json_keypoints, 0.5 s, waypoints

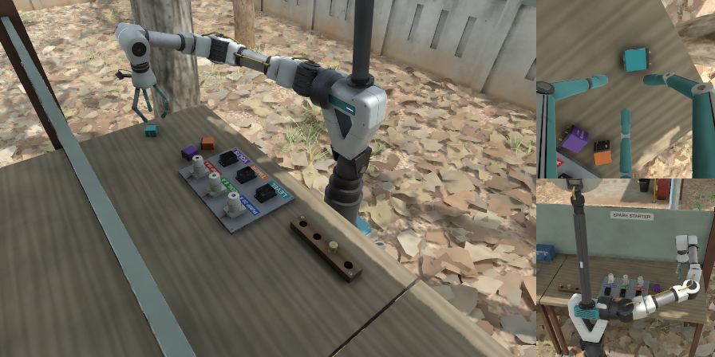R 574 -540 114, -6 -17 -98, -92 -37 12, 60, tips 0 -37 199, 31 18 200, -31 18 200. Base. Camera 897 639 775, -45 -60 -65, -80 60 1
{"arm": {"points": [581.0, -519.5, 232.5, 611.1, -525.4, 109.8, 537.5, -554.7, 119.1], "thumb": [0.0, -36.5, 199.3], "index": [31.4, 18.3, 199.5], "middle": [-31.2, 18.0, 199.6]}, "base": [0.0, 0.0, 0.000]}

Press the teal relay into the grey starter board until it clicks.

{"arm": {"points": [613.1, -545.7, 178.9, 617.4, -538.3, 52.6, 576.2, -604.1, 72.9], "thumb": [0.0, -36.4, 199.6], "index": [31.1, 18.3, 199.5], "middle": [-31.0, 17.8, 199.6]}}
